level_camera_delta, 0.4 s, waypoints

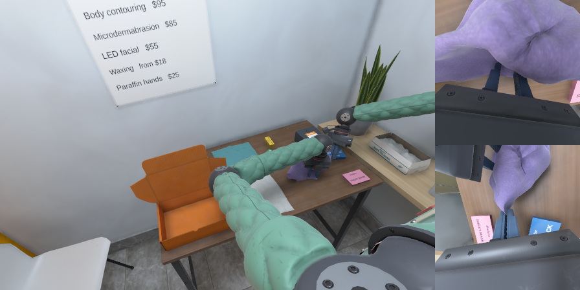R 504 784 771, -23 91 -34, -33 26 91, 2. L 393 843 710, 0 100 0, 99 0 -17, 27. Base. Camera 856, -7 64 77, 99 12 0

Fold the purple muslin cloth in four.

R500500500500500500503 L501503500500500500494 B500500500
